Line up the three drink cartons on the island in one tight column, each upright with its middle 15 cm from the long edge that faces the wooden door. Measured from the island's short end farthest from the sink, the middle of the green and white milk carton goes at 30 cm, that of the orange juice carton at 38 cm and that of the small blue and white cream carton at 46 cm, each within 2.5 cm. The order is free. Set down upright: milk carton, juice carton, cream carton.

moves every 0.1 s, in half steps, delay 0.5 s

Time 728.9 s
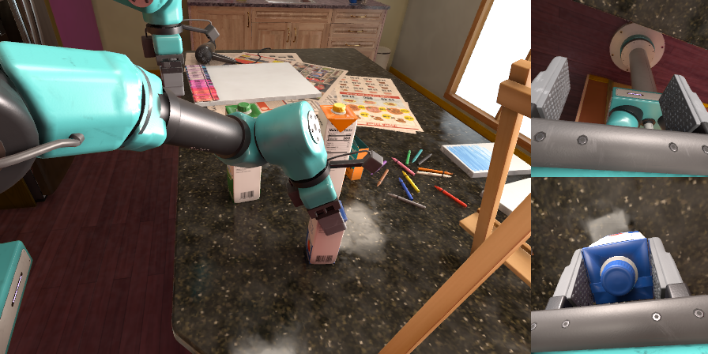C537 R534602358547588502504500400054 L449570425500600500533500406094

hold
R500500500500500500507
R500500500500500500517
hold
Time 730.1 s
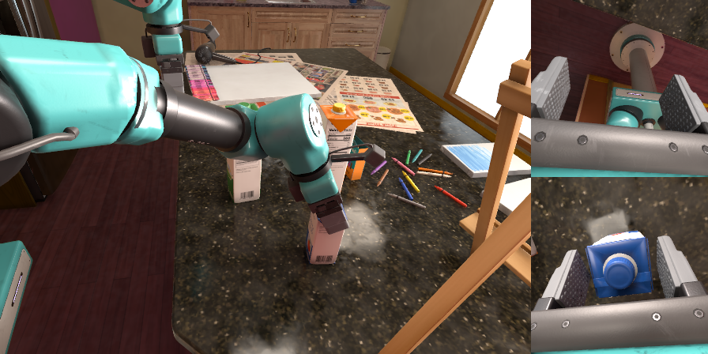C537 R534600358547588502504500400070 L449570425500600500533500406094

hold
hold
R500498500500500500496
hold
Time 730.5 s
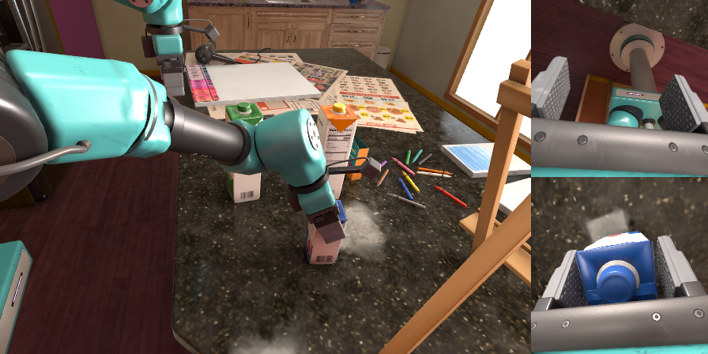C537 R534607358547588502504500400070 L449570425500600500533500406094

R500500500500500500496
R500500500500500500496
R500500500501500501496
R500500500501500501496
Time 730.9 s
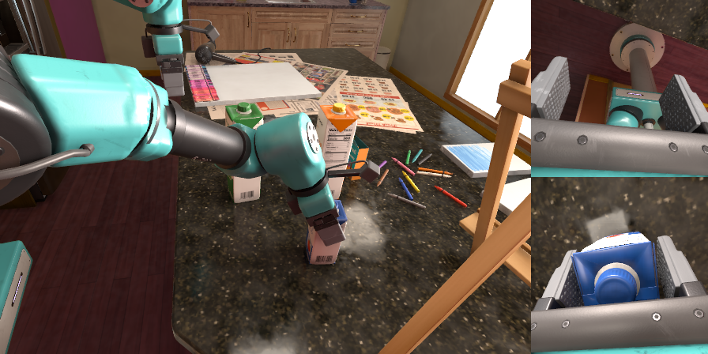C537 R534608358547588502504500400070 L449570425500600500533500406094

R500500500500500500496
R500500500499500499496
R500500500500500500496
R500500500500500500496
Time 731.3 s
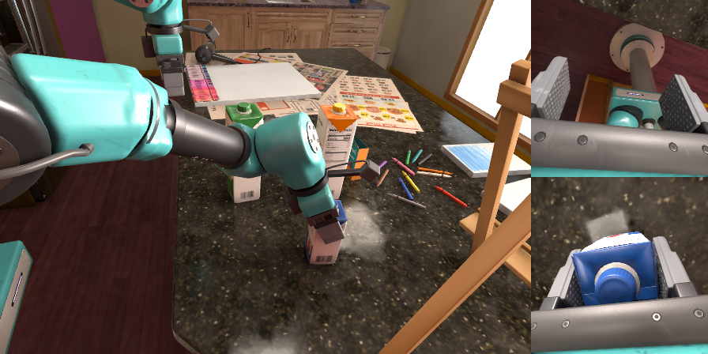C537 R534608358547588502504500400061 L449570425500600500533500406094

hold
R500500500500500500496
hold
R500496500
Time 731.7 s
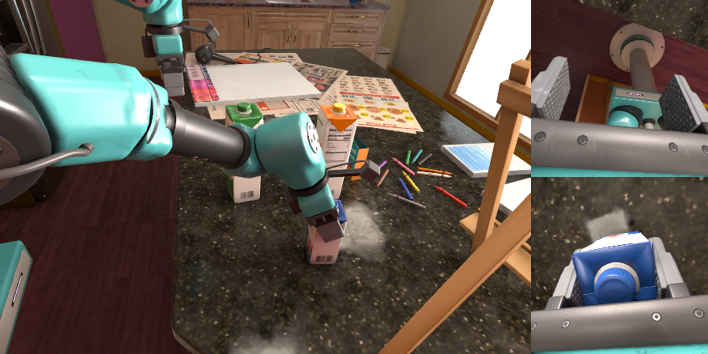C537 R534608358547588502504500400054 L449570425500600500533500406094

R500488500
R500478500
R500472500
R500468500
R500470500
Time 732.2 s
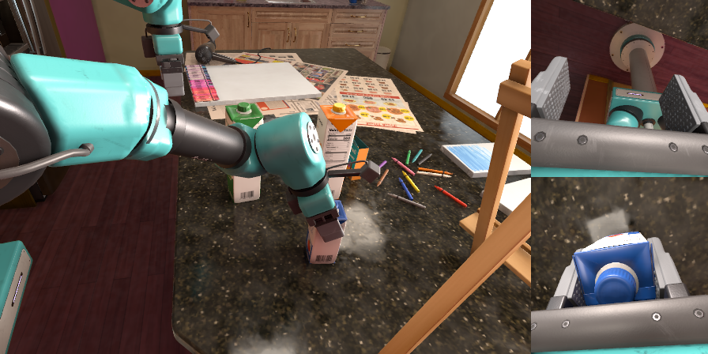C537 R534608358547588502504500400053 L449570425500600500533500406094

R500482500
hold
R500496500
hold
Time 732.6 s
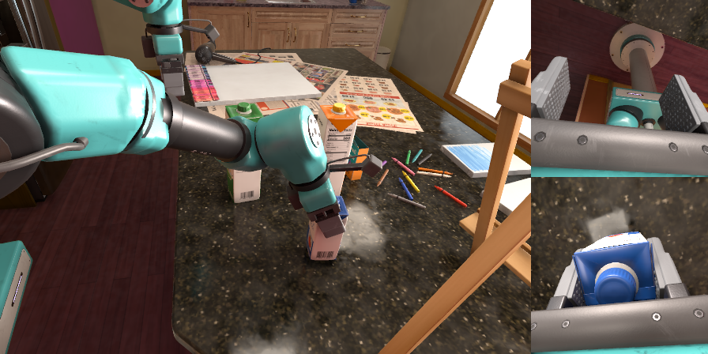C537 R534605358547588502504500400053 L449570425500600500533500406094

hold
hold
R486498505500498500500 L514486498502502496496
R467498512500494500500 L533470494503506489500
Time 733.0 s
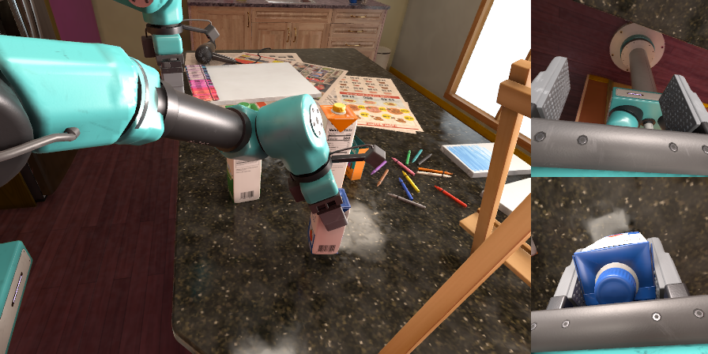C537 R534600358547588502504500400053 L449570425500600500533500406094

R440498523500492500500 L560458488505508485500
R418498532500492500500 L583458483505510482500
R402500536500492500500 L597472481505510479500
R398498537500492500500 L600490481506510478500
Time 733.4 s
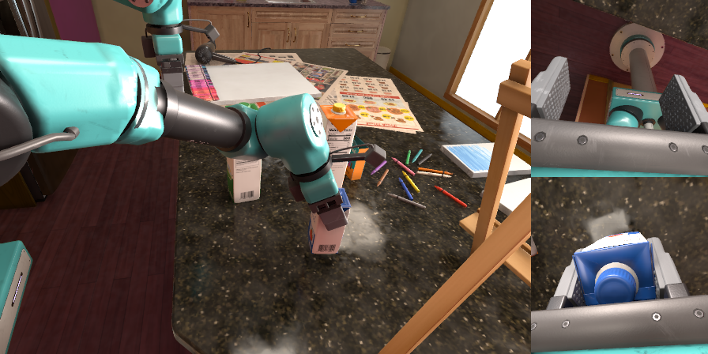C537 R534600358547588502504500400053 L450569425500600500533500406094

R401502537500492500500 L604498480505512476500
R407504535500492500500 L604498480504512477500
R431512526500492503500 L604500480504510477500
R460518515500494503500 L601500480504510477500
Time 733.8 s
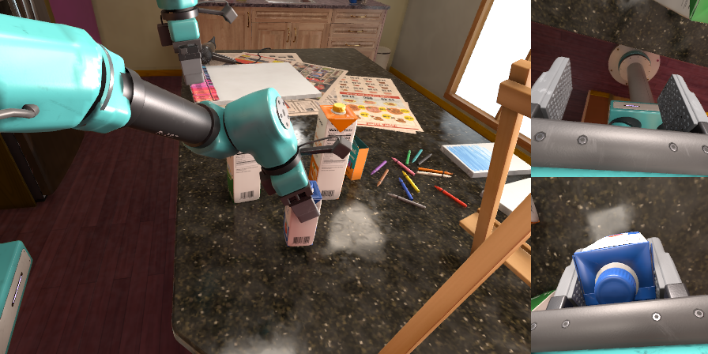C537 R520600364547588504509500400053 L464561423512599504527500404090

R480524508 L606500478504510477500
R493524501 L604498480502510479500
R500520500 L601500480501508483500
R500514500 L600502481502506487500
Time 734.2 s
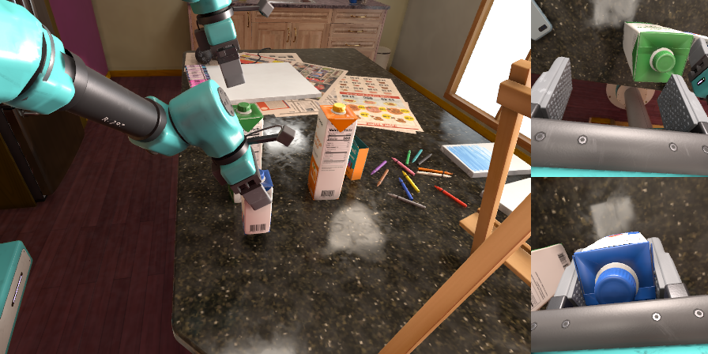C537 R499601371547588507515500401053 L487560419528596505518500402090

R501506499 L594512481
R501502499500500500524 L588522481500500497500
R500500500 L566528485
L541528492
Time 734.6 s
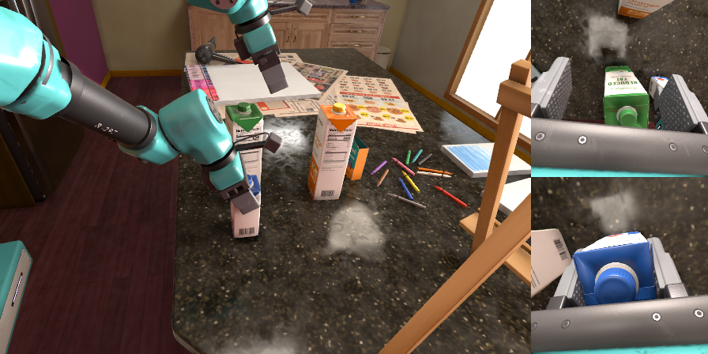C537 R495606373546588508517500402053 L506560415542591505512500401090

L519518496
hold
L500500500
hold
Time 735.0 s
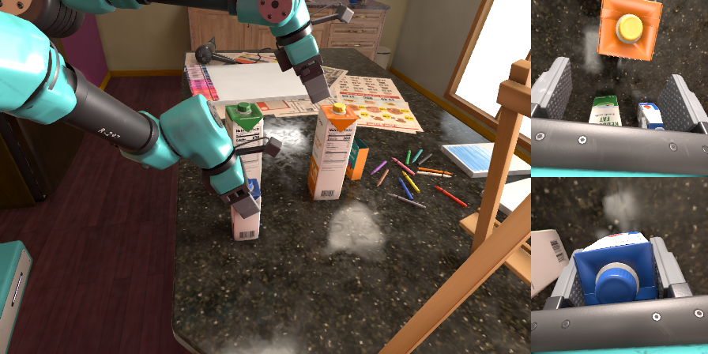C537 R495608373546588508517500402062 L529563411546588504509500400090

R500498500500500500517 L503504500500500500494
R490484498 L513526502
R480466496 L524550505500500500494
R466440490 L532564505500500500494
R453422481 L535564506
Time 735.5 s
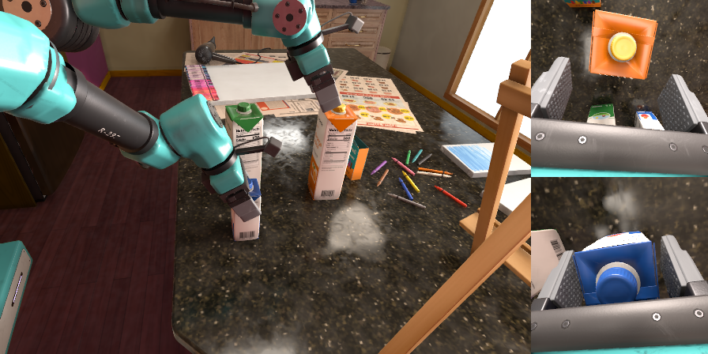C537 R495608373546588508517500402077 L533566410547588505510500400090

R451424459 L527550502
R454436436500500500500 L517530501500500500494
R459450415 L508512500
R464460405 L503504500500500500494
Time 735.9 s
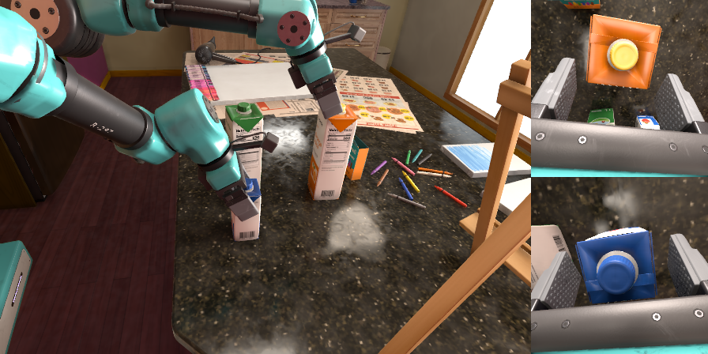C537 R493604372546588508517500402094 L535572410547588504509500400082

R467466400 L500500500
R467468400 L500500500500500500494
R467468400
R466466398
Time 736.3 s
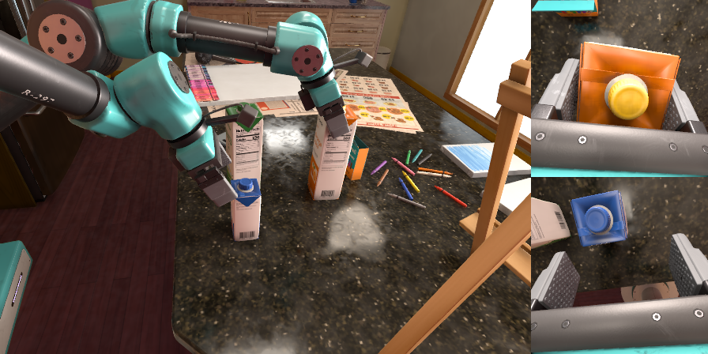C537 R483589363546588508517500402094 L541582411546588504509500400072

R465466401
R467466403 L500500500500500500494
R467466400
R467466400
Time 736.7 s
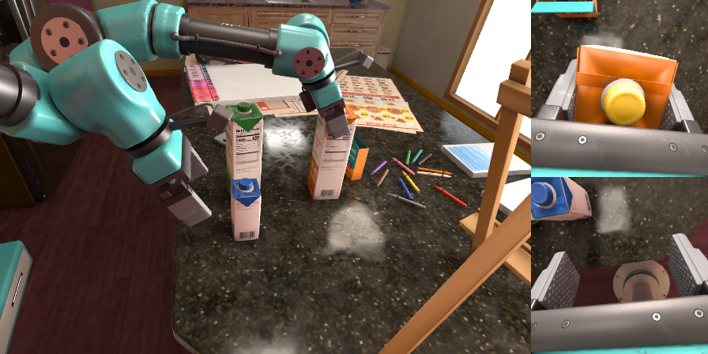C537 R476580342546588509518500402094 L542583411546588504510500400066

R468466404
R469470411 L500500500500500500504
R477476431 L500496500
R487486457 L501490501
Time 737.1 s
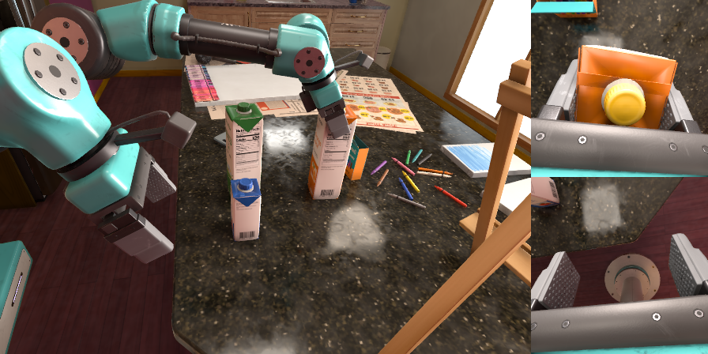C537 R469574323546588509518500402094 L542583411546588504509500400065

R495494480 L499478501
L499466501
L500462500500500497504
L499462499
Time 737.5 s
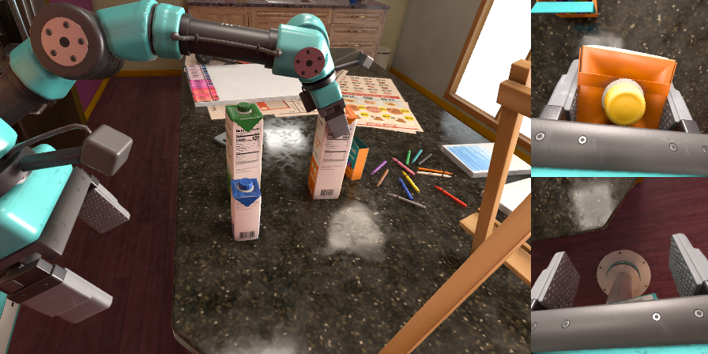C537 R461566299546588509518501402094 L542583411547588504509500400064

L499472499
hold
hold
hold
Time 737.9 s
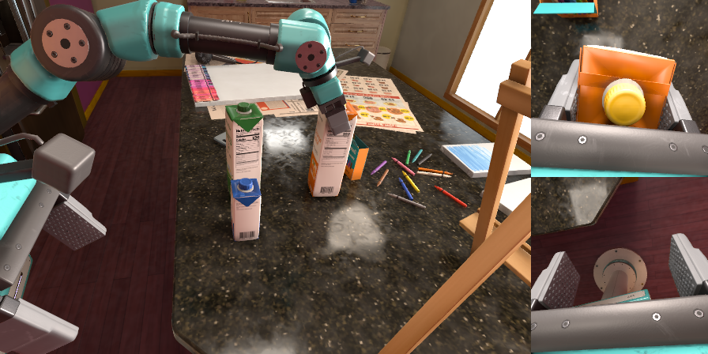C537 R459564293546588508518500402094 L541580411546589504509500400063

L495494488
L494494473
L491494446500498500500
L487494425
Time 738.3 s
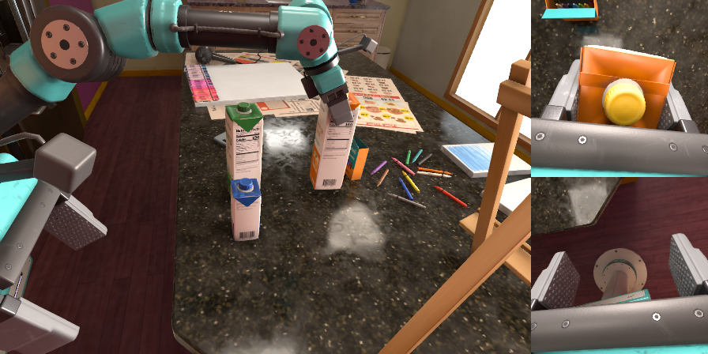C537 R459564293546588508518500402094 L542575411547588504509500400063

R499498499 L481492409500498500500
L475496406500496500500
L468494401
L465494404499498501500
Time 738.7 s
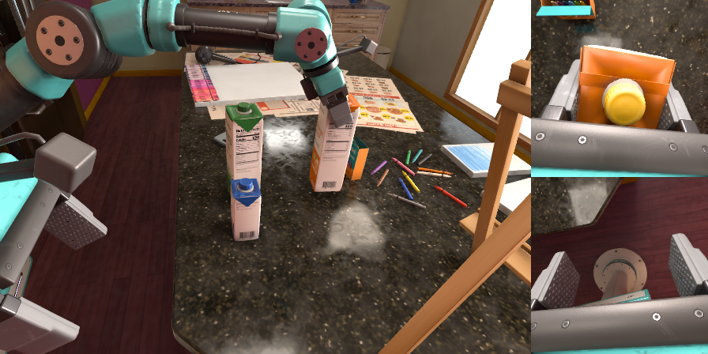C537 R459564293546588508518500402094 L541575409547588504509500400063

L461494405
L457494409500498500500
L445494420500496500500
L432496430
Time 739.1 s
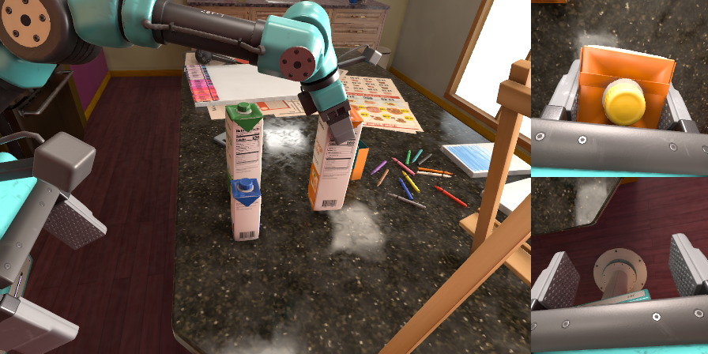C537 R459564293546588508518500402094 L538575390547588506512500401063

L419496445500498500500
L411496460500498500500
L409496475500498500500
L414502484500498500500
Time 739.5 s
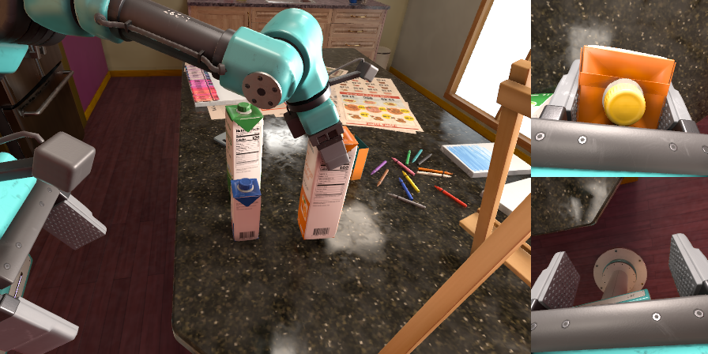C537 R459564293546588508518500402094 L530575369547588506513500401063

L437508491500498500500
L465514494501498501500
L485518498
L494520500
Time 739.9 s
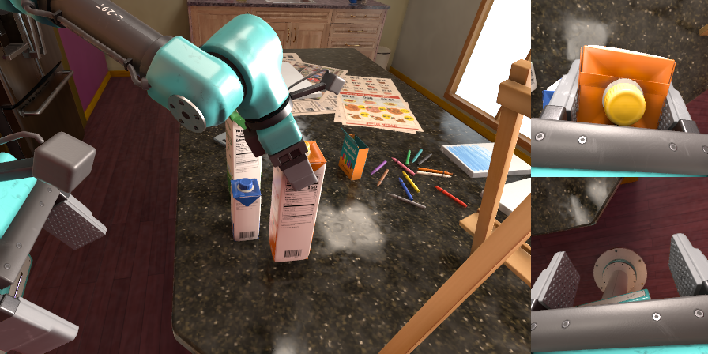C537 R459564293546588508518500402094 L513575356547588507516500401063

L499516501
L500510500
hold
L500502500500500500526
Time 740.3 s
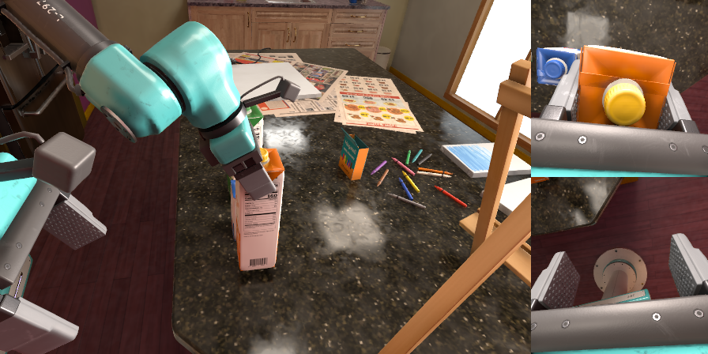C537 R459564293546588508518500402094 L500577353547588508517500401063

hold
hold
hold
hold
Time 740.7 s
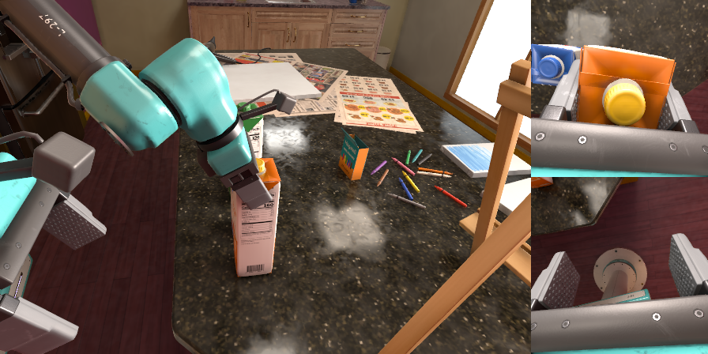C537 R459564293546588508518500402094 L499582353546588508517500401063

hold
hold
hold
L492488500
